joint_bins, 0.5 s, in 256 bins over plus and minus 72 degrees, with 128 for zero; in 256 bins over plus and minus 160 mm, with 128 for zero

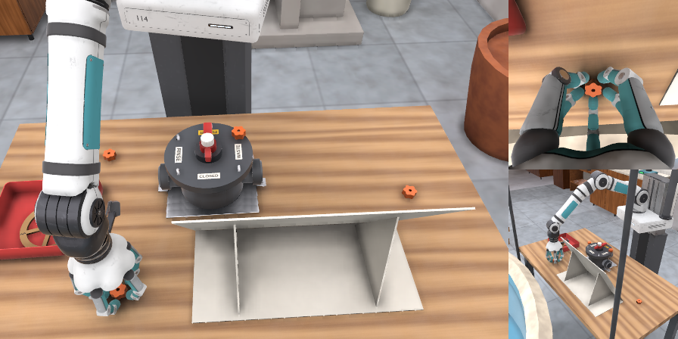R joints -4 61 73 0 45 -41, 704 49 19, 0 0 -100, 71 70 0, 34, tips 0 -24 147, 24 -7 147, 15 20 147, -15 21 147, -23 -7 147. Torso joints 726. Camera 969 345 724, -64 -11 -76, -17 99 1

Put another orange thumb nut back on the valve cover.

128 128 128 128 128 128 14 128 137 123 115 132 121 120 116 120 137 116 120 141 132 120 128
